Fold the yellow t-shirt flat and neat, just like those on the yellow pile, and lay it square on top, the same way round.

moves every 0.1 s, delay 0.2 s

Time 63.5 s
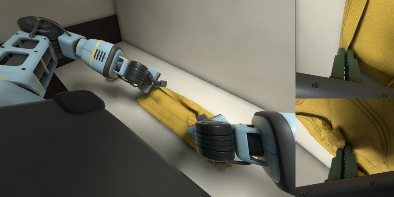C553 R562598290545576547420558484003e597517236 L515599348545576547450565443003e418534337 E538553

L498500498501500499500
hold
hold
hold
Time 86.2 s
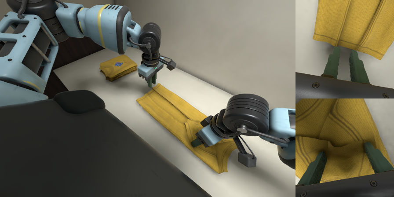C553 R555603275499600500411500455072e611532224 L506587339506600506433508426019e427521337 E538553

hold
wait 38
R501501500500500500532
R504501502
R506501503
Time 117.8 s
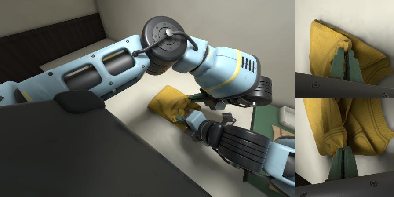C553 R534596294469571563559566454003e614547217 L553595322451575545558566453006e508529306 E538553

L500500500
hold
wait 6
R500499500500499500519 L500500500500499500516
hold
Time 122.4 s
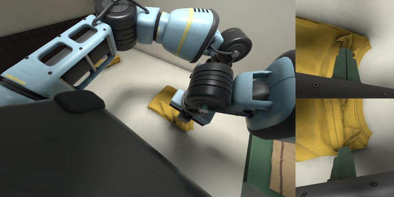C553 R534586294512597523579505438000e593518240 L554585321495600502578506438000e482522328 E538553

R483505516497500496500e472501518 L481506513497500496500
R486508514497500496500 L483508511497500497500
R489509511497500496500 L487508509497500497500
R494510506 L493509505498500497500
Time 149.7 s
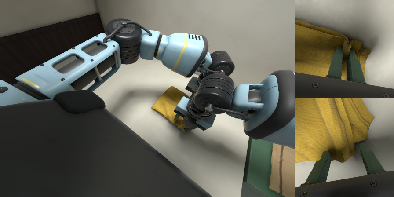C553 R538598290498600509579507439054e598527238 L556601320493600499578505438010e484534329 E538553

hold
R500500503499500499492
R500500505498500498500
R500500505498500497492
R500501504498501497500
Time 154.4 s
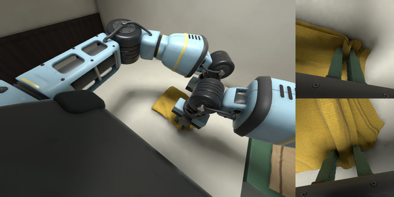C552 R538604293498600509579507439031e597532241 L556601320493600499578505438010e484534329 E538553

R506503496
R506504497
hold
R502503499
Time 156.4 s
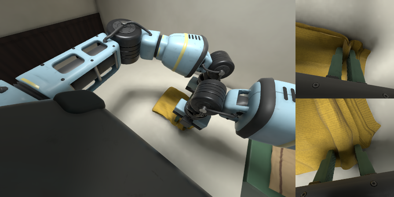C552 R538604293497600509579508439036e598532240 L556601320493600500578505438010e484534329 E538553

R498503502
R497503502501500501500
R497504502501500502492
R497503502
hold
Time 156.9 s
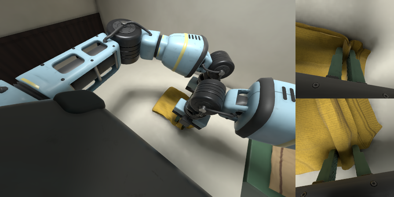C552 R538604293496599510579509439029e598532240 L556601320493600499578505438010e484534329 E538553

R499504501
hold
R500504500
hold
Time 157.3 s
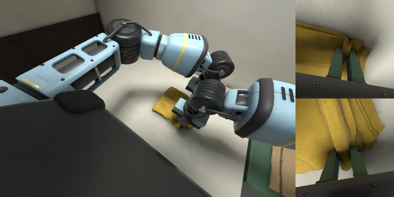C552 R537604294495599511579511439022e598533240 L556601320493600500578505438010e484534329 E538553

hold
R500504500500500501492
hold
R499504501500500501493
R498504502501500501500
R498504502501500501495
hold
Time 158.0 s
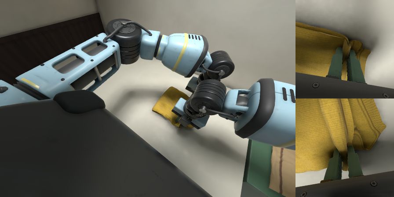C552 R537604294494599512579512439012e598533240 L556601320493600499578505438010e484534329 E538553

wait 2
R500504500500500500497
hold
R500504500499500500497
R500504500499500500497
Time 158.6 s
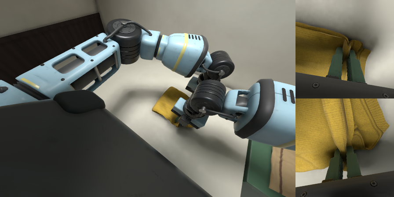C552 R536604295493599513578514439009e598533240 L556601320493600500578505438010e484534329 E538553

R500504500500500500497
R501504500500500500497
R501504500499500500497
hold
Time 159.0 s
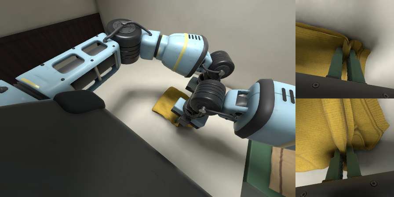C552 R536604295493599513578514439008e598534240 L556601320493600499578505438010e484534329 E538553

R500504500500500500497
R500501500500500500497 L500499501
R500497501499499499497 L499495501
R499492502499499499497 L498491502500500501500
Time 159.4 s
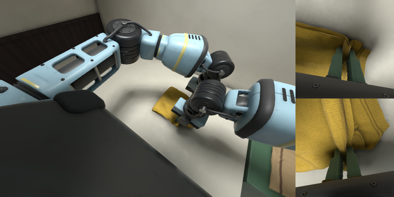C552 R536604295493599513578514439008e598534240 L556601320493600499578505438010e484534329 E538553

R498487502499500499500 L498488502
R498485502499500499497 L498486502
R498484502499500499500 L498486502
R498486501 L498487502
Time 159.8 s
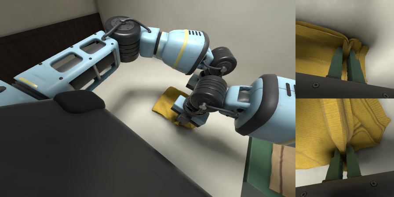C553 R535601295493599512579512439008e597532240 L555598320493600499578505438010e483532329 E538553

R498488501 L499489502
R499492501499500499500 L499493501
hold
hold
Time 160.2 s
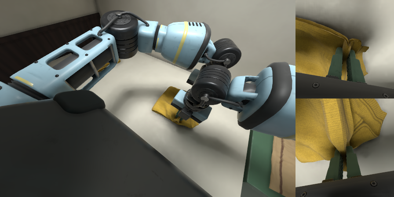C553 R535595296494599511579511439008e596528241 L554592321493600499578505438010e482529329 E538553

hold
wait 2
R500504499 L501503500
R501507499 L501508499500500501500
R502510498 L502511498
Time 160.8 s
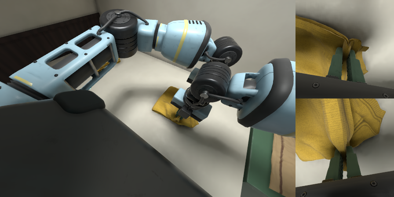C553 R534594296495599510579510439008e595528241 L554591321493600499578505438010e482529329 E538553

R502512498501500500500 L502512498
R502513498 L502513498500500501500
R502512498 L502513498501500501500
R501511498 L502511498
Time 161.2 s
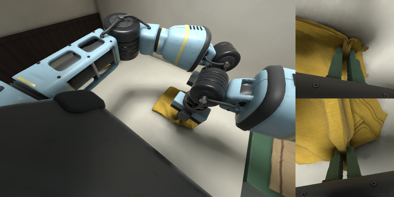C553 R535598295495599510579510439008e596530241 L555595321492600499578506438010e483531329 E538553

R501509498 L501509499
L500506499
hold
R500500500
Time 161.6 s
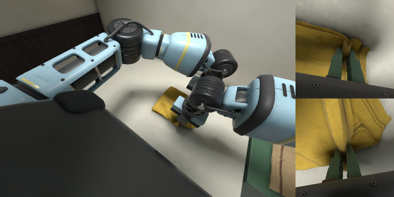C553 R536603294495599511579510439008e597533241 L555600320491600500578507438010e485534328 E538553

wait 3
R500501500 L500501500
R500503500 L500502500
R500504500 L500503500
R500503501 L500503500
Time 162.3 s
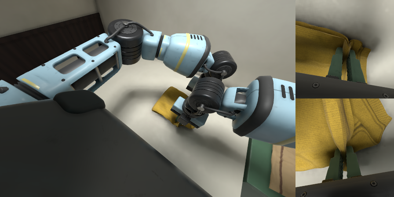C553 R536603294495599511579510439008e597533241 L555601320491600500578507438010e485534328 E538553

R500503501
hold
L500503500
R500503500
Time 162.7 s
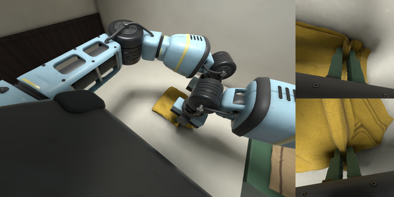C552 R536604294495599511579511439008e597534241 L555601320491600500578507438010e485534328 E538553

L500503501
hold
L500503500
hold
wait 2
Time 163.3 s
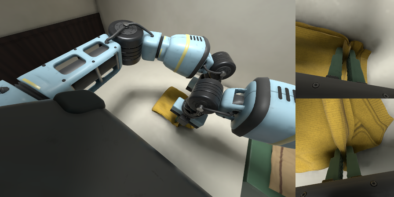C552 R536604294495599511579511439008e597534241 L555602320491600500578507438010e485534328 E538553

R501503499500500500524 L501503500500500501522
R503503498 L503503498
R505503496 L505503496500501500500
R506503496 L505502496
R506503497 L504502497
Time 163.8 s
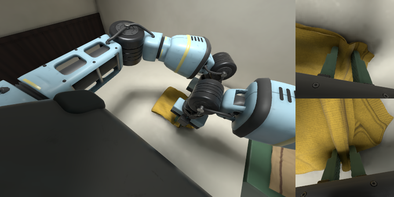C553 R536604294495599511578511439025e597534240 L556602320490599500578508438032e486535327 E538553

L502503498
hold
R501504500 L500503500
hold
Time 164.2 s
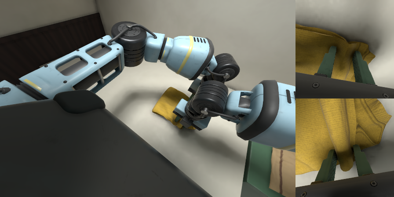C552 R538604293495599511579511439032e599534239 L557602318490600500578508438032e487535326 E538553

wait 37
R502504499499500500528 L501504499500500500528
R505504497499500499500 L504504497499500499500
R507504495498500498500 L506504495498500499500
R509505494497500498500 L507505494498500499500
R508505494498501498500 L507505494499500499500
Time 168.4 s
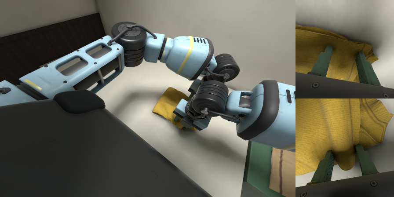C552 R538604292495599511579510439049e599533239 L558602318492600500578507438051e488535326 E538553

L504504496
R503504498
R502504499499500500500
hold
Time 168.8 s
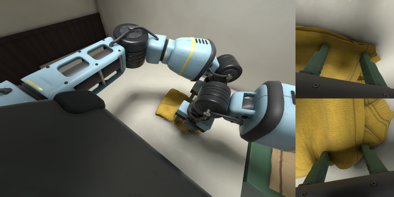C552 R541604291498600509579507439059e600533238 L560602316493600498578504438059e489536326 E538553

hold
R502502500 L501502499
R502500500 L501500499
R502498499 L500499500500500501500
R501496499 L500497500
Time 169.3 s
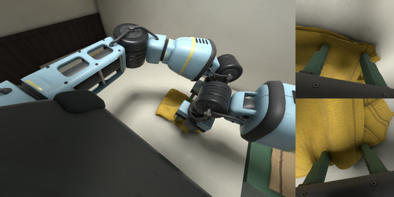C552 R541604290498600509579507439060e600533238 L560602316493600498578504438060e489536326 E538553

R501493500 L501494499
R501492500 L501492499501500501500
R501491500 L501491500
R501490499 L501491500
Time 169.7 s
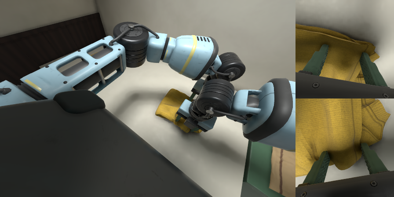C553 R541602290498600508579507439060e600532237 L560600316492600499578505438060e489535325 E538553

R501490498 L502491499501500501500
R503490498501500501500 L503490498502500502500
R507489495502500502500 L507489496502500502500
R510488492503500502500 L511489493502500502500
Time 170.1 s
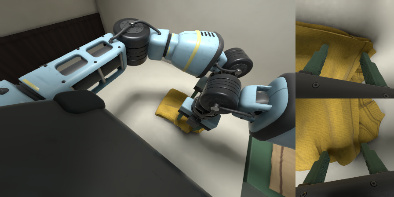C553 R542597289498600509579507439060e601529236 L561596315491600500578508438060e490532324 E538553

R513488489504500501500 L513489490503500503500
R515489487504500501500 L515489489503500503500
R516489486503500502500 L516490488502500502500
R517490486502500502500 L516491488502500501500
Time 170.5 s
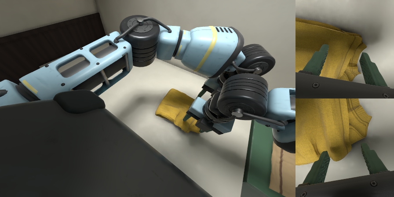C553 R547592286496599514578512439060e606527230 L566591312487599504578513438060e496530319 E538553

R515491487502500501500e512494478 L515492489502500501500
R512493490502500501500 L512493491502500502500
R507496494 L507496495
L503499498
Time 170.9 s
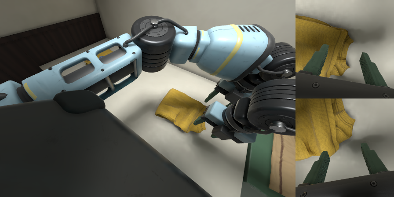C553 R553588280493598518578516440060e613526219 L573587307484599507578516439060e504529311 E538553

hold
hold
R501503501500501498492 L498503502499500500492
R501507503500501496500 L496506504498500500500
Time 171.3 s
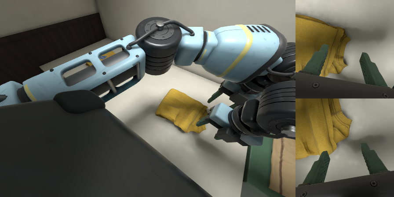C553 R554587279493598518578517440060e614525216 L574586306484598507577518439060e506528308 E538553

R501509505499500495492 L495508506498500500492
R501510506499500494500 L495509506498500500500
R501512506499500493492 L494510506497500500492
R501513506499500492500 L494510507496500500500
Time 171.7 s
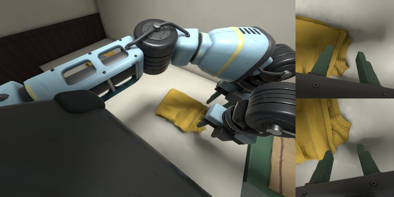C553 R555590280499598517579512439045e613525219 L572589308483598505577516439044e505530310 E538553

R501512506499501493492 L494510508497500500492
R501512506499501493500 L493511508497499500500
R501511505500500493492 L494510507497499500492
R501511505500500494500 L495509506497500500500
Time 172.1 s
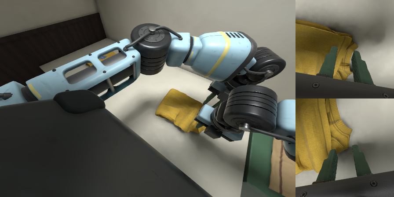C553 R555596283510598516579502438029e609526226 L570593311483599500577513438028e502532313 E538553

R501509505499500495492 L495508505498500500492
R501508503499500495500 L496507504498500500500
R501504502500500497495 L498503502499500500495
hold
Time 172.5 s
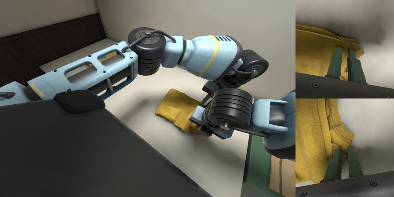C553 R556600285519597515579494439013e605527231 L567597314483599496578511438012e500535316 E538553

L500500500
hold
hold
hold
R499501500500500500504 L500501500
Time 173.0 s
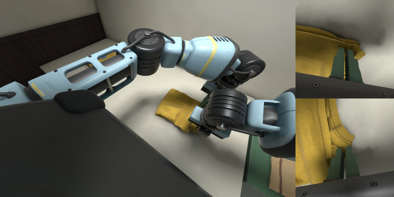C553 R556601285520597515579493438006e604527232 L567598314483599496578510438004e499536317 E538553

R497503500500500500504 L500504500
R496504499500500500497 L500505500
R498503500 L500504500
R500502500 L500502500500500500497
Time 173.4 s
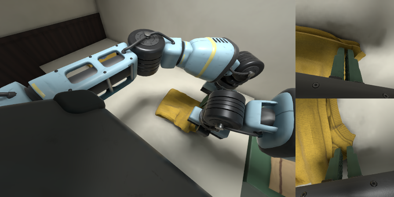C553 R555602285520597515578493438004e604527233 L567599314483599496578510438004e499536317 E538553

L499501499
R500501500 L499501499
R500502500 L500502500500500500509
L500502501
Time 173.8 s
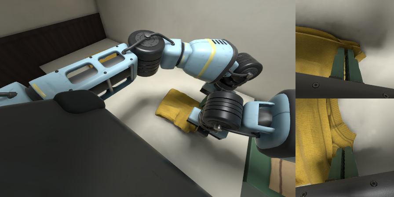C553 R555602285520597515579493438003e603528233 L566600314483599496578510438004e499537317 E538553

R501501501 L500502500
hold
R500501500 L500501500
hold
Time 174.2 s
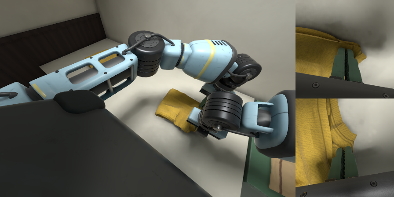C553 R555603286520597515579493438003e603528233 L566601314483598496578510438003e499537317 E538553

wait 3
R500501500 L500501500
L499502500
R501502500 L499503500
hold
R500502501 L500502500
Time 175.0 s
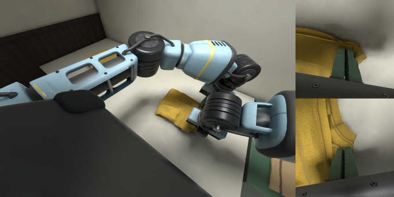C553 R555603285520597515579493438003e603529233 L566601314483598496578510438003e499538317 E538553

R500502501 L500502500
L500502500
R501501500 L500502499
hold
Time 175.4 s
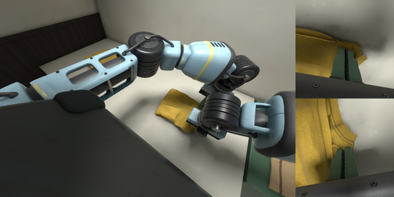C553 R555604286520597515579493438003e603529233 L566602314483599496578510438003e499538317 E538553

R500502500
hold
L499502500
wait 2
L500501500
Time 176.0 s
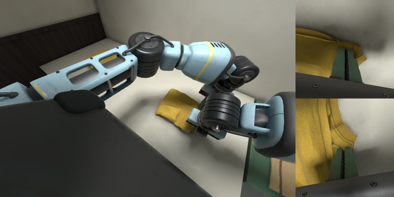C552 R556604286520597515578493438003e603529233 L566602314483599496578510438003e499538317 E538553

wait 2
R499501499500502500500 L500502500
R498501497500503500500
R496502496499503500500
R495502495499504500500
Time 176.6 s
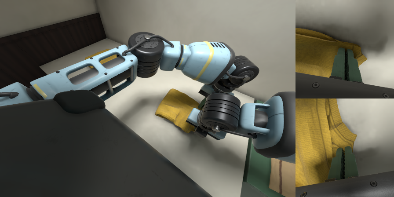C553 R555604285521597515577493437003e603529233 L566602314483599496578510438003e499538317 E538553

R495502495500505500500
R495503495500505500500
R494503494500505500500
R494503494499505500500
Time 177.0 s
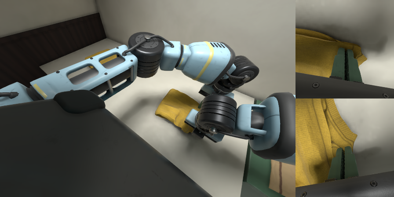C553 R553605284522597513573493432003e603529234 L566602314483599496578510438003e499538317 E538553

R495503494499504500500
R496503495499504500500 L500501500
R497503496
R498503497500502501500
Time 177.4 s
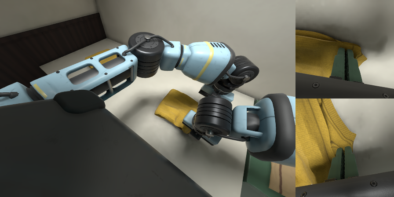C553 R551605282523597512568493427003e601530236 L566602314483599496578510438003e499538317 E538553

hold
R499503499499500500500
hold
hold
